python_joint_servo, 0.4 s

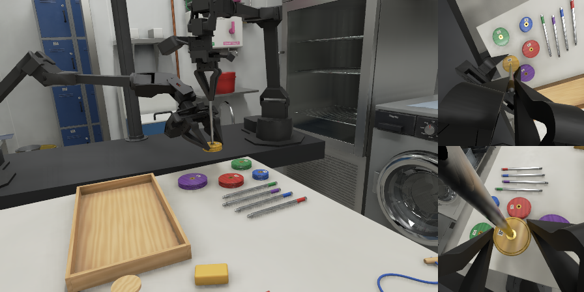R joints 77 50 47 -40 59 -117, 313 145 77, 63 31 -71, 47 -88 3, 47. L joints 53 9 80 -1 90 -69, 309 145 198, 3 -1 -100, 85 -53 2, 7. Camera 1004 -85 294, -90 32 -29, 35 94 -5
right.servo_j([1.350, 0.870, 0.821, -0.698, 1.022, -2.050])
right.gripper.move(0.047)
left.servo_j([0.927, 0.155, 1.400, -0.018, 1.568, -1.198])
left.gripper.move(0.007)

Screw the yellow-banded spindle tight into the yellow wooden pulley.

right.servo_j([1.347, 0.869, 0.821, -0.699, 1.022, -2.045])
right.gripper.move(0.042)
left.servo_j([0.928, 0.155, 1.400, -0.025, 1.560, -2.089])
left.gripper.move(0.002)
